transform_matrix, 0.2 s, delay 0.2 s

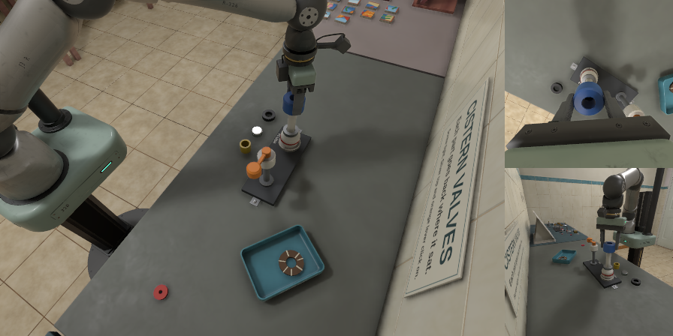R 537 446 178, 0 0 -100, 61 -79 0, 53. Camera 712 -33 646, -30 46 -83, 87 49 -4
matrix: 0.790 0.613 -0.003 0.537 0.613 -0.790 0.004 0.446 0.000 -0.005 -1.000 0.178; gripper: 0.053

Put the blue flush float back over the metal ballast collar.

matrix: 0.790 0.613 -0.002 0.537 0.613 -0.790 0.005 0.446 0.001 -0.005 -1.000 0.117; gripper: 0.043
